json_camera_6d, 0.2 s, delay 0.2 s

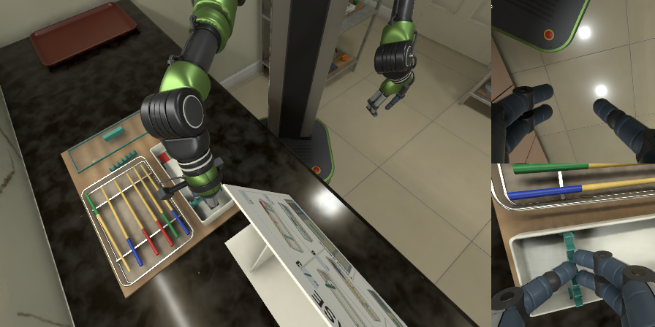R -100 70 555, -14 41 90, -60 -76 25, 0, tips 0 -6 143, 12 9 146, -12 10 145. L 481 -195 847, 7 50 86, 95 -30 10, 40, tips 0 29 146, 12 -28 147, -12 -28 147. Base. Camera 773, -6 -50 -86
{"right": {"position": [-0.100, 0.070, 0.555], "rotation": [-0.790, 0.501, -0.353, -0.597, -0.761, 0.255], "gripper": 0.000, "thumb": [0.000, -0.006, 0.143], "index": [0.012, 0.009, 0.146], "middle": [-0.012, 0.010, 0.145]}, "left": {"position": [0.481, -0.195, 0.847], "rotation": [-0.310, -0.811, 0.496, 0.948, -0.302, 0.099], "gripper": 0.040, "thumb": [0.000, 0.029, 0.146], "index": [0.012, -0.028, 0.147], "middle": [-0.012, -0.028, 0.147]}, "base": [0.000, 0.000, 0.000]}

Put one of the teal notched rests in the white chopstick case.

{"right": {"position": [-0.099, 0.075, 0.565], "rotation": [-0.790, 0.501, -0.354, -0.597, -0.761, 0.256], "gripper": 0.000, "thumb": [0.000, -0.002, 0.141], "index": [0.012, 0.004, 0.144], "middle": [-0.012, 0.005, 0.144]}, "left": {"position": [0.481, -0.195, 0.847], "rotation": [-0.310, -0.811, 0.496, 0.948, -0.302, 0.100], "gripper": 0.040, "thumb": [0.000, 0.029, 0.145], "index": [0.012, -0.027, 0.147], "middle": [-0.012, -0.027, 0.147]}, "base": [0.000, 0.000, 0.000]}
